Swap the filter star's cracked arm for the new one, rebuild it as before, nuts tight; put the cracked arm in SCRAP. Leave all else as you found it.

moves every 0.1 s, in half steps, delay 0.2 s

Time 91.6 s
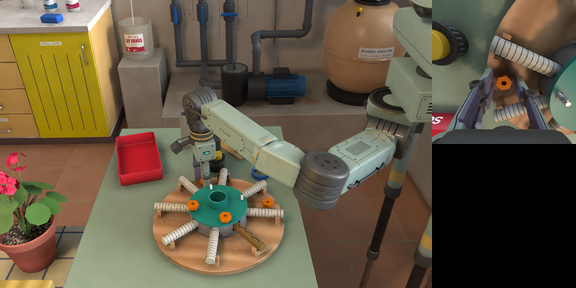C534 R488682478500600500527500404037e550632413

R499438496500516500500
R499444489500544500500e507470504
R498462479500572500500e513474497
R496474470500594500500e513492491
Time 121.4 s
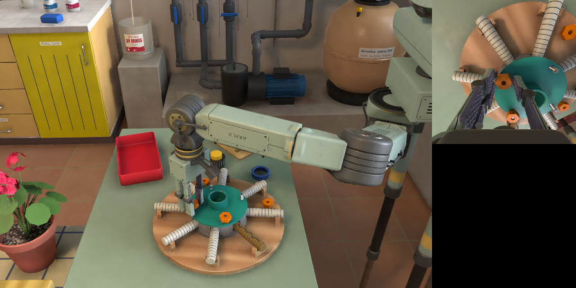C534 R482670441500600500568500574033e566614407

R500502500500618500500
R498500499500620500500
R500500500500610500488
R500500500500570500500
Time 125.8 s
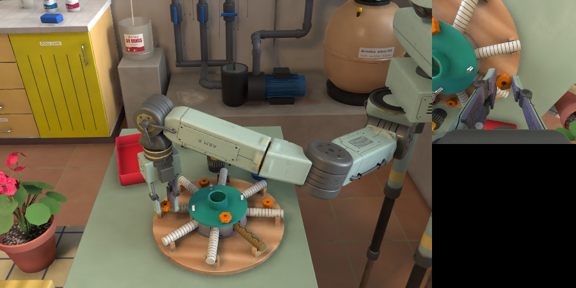C534 R465667436500600500408500462026e550627414

R500558500500500500500
R502542501
R500528500
R500514500
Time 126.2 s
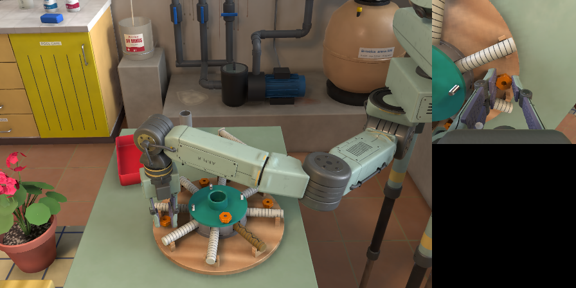C534 R464679436500600500404500473026e551633412

hold
hold
R500500500500500500511
hold
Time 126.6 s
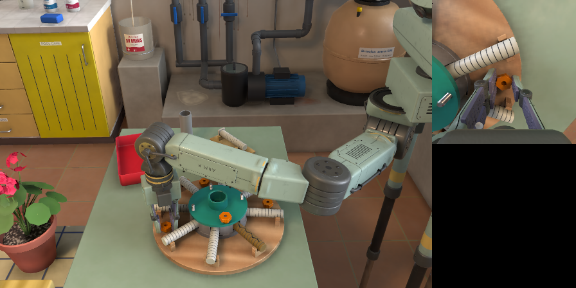C534 R465683436500600500404500473026e551635412

hold
hold
R500488500
R500470500
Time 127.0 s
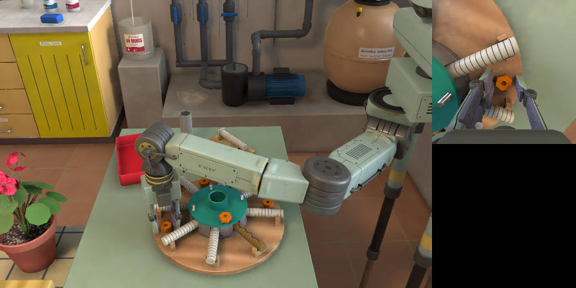C534 R465683436500600500404500473037e551635412

R500452500
R500440500
R509436498500518500500
R526440497500550500500
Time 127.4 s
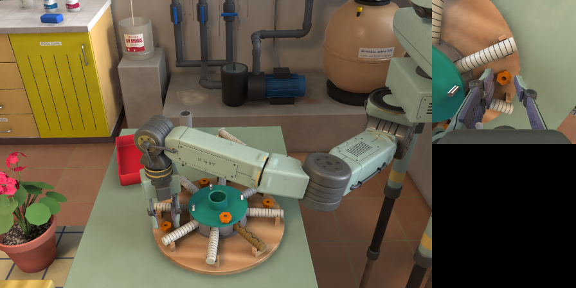C534 R465677436500600500404500473037e551632412

R544456491500578500500e537466479
R559474489500598500500e551474466
R568486488501608498500
R570492488501612498500e560488463
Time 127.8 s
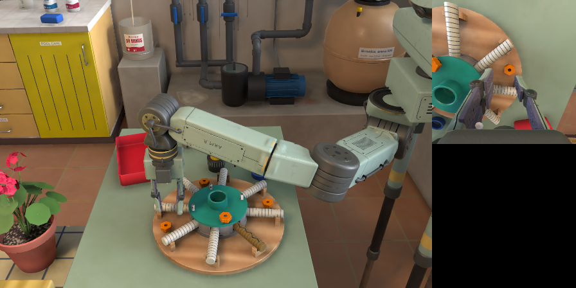C534 R470665435499600500400499506037e555625411

R572498489501612498500e561490465
R572498489498610499500e560504465
R570500488501610498500e564494470
R565502489501602498500e556494476
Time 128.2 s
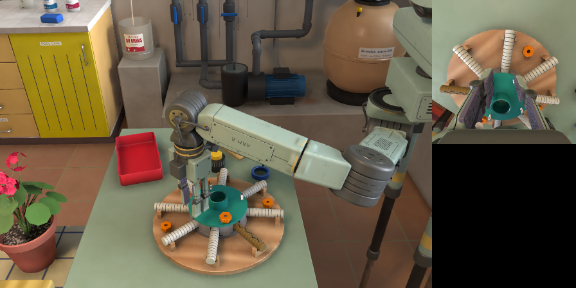C534 R485663432499600500437500577037e568623403

R554502492501586498500
R539502494501562498500
R522500496501536498500
R509500498
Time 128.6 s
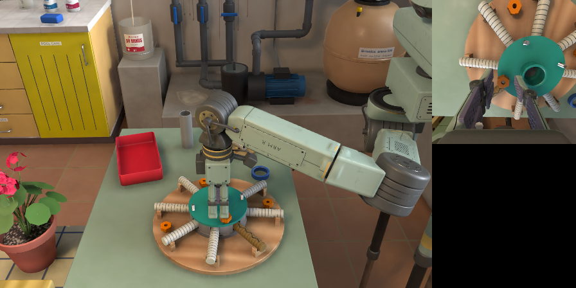C534 R499663430499600500508500600037e580624397

R502500501500504500500
hold
hold
R498508499501502498500
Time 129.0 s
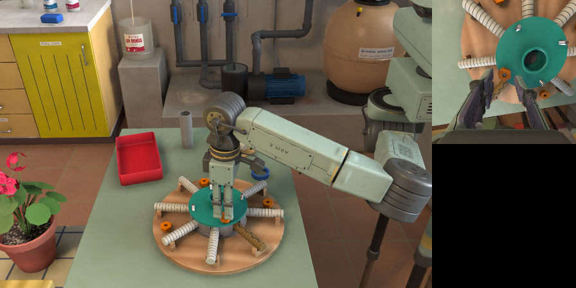C534 R502663429500600500524500597037e583625395

R500516500501506498500
R499526502500508500500
R500530500499508502500
R500528500
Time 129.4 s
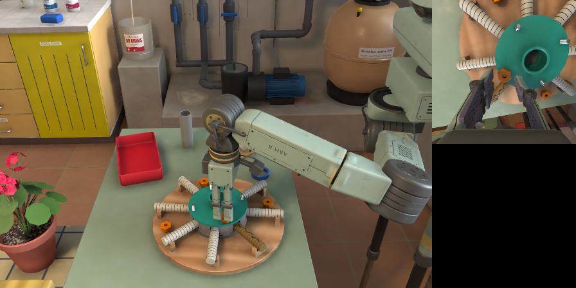C534 R502665429500600500527500596037e582626395

R500522500
R500512500
hold
hold
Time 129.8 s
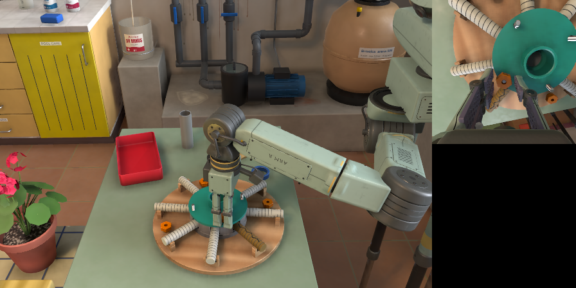C534 R502670430500600500530500595037e583629394

R500500500500500500483
hold
hold
hold
